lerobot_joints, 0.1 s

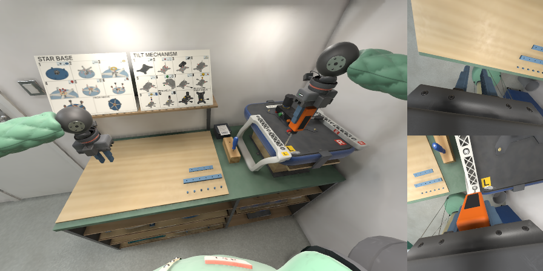R joints 119 83 -106 131 101 -97 44, 532 -431 1215, -1 0 -100, 7 -100 0, 42. L joints 85 78 -91 134 85 -87 60, 535 369 1060, 0 0 -100, 6 -100 0, 26. Torso joints 769. Base. Head -6 43. Camera 142 -9 1533, 72 -7 -69, -10 -100 0
{"right_j1.pos": 118.7, "right_j2.pos": 82.5, "right_j3.pos": -106.3, "right_j4.pos": 130.6, "right_j5.pos": 100.6, "right_j6.pos": -97.1, "right_j7.pos": 44.5, "right_grip.pos": 38, "left_j1.pos": 84.6, "left_j2.pos": 77.7, "left_j3.pos": -90.5, "left_j4.pos": 133.9, "left_j5.pos": 84.9, "left_j6.pos": -86.6, "left_j7.pos": 59.9, "left_grip.pos": 24, "t1.pos": 769.0, "forward.pos": 0.0, "left.pos": 0.0, "turn_left.pos": 0.0, "pan.pos": -5.7, "tilt.pos": 42.9}

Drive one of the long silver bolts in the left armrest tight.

{"right_j1.pos": 118.8, "right_j2.pos": 82.5, "right_j3.pos": -106.2, "right_j4.pos": 130.6, "right_j5.pos": 100.7, "right_j6.pos": -97.1, "right_j7.pos": 44.5, "right_grip.pos": 29, "left_j1.pos": 84.6, "left_j2.pos": 77.7, "left_j3.pos": -90.5, "left_j4.pos": 133.9, "left_j5.pos": 84.9, "left_j6.pos": -86.6, "left_j7.pos": 59.9, "left_grip.pos": 24, "t1.pos": 769.2, "forward.pos": 0.0, "left.pos": 0.0, "turn_left.pos": 0.0, "pan.pos": -5.7, "tilt.pos": 42.9}
